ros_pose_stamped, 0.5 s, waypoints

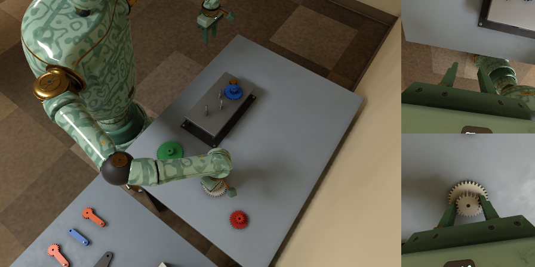R 601 -290 824, 0 1 -100, -49 -87 -1, 53. L 434 270 986, 0 0 -100, -41 -91 0, 46. Base. Camera 633 -598 1803, -13 45 -88, 97 26 -1
right_pose: {position: {x: 0.6013, y: -0.2898, z: 0.8239}, orientation: {x: -0.967, y: 0.254, z: 0.001, w: 0.003}}
right_gripper: {position: 0.0527}
left_pose: {position: {x: 0.4339, y: 0.2700, z: 0.9857}, orientation: {x: -0.978, y: 0.210, z: 0.001, w: 0.001}}
left_gripper: {position: 0.0460}
base: {forward: 0.0000, left: 0.0000, turn_left: 0.000}

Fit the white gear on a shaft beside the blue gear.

right_pose: {position: {x: 0.6012, y: -0.2891, z: 0.8372}, orientation: {x: -0.967, y: 0.254, z: 0.001, w: 0.004}}
right_gripper: {position: 0.0428}
left_pose: {position: {x: 0.4339, y: 0.2699, z: 0.9857}, orientation: {x: -0.978, y: 0.210, z: 0.001, w: 0.001}}
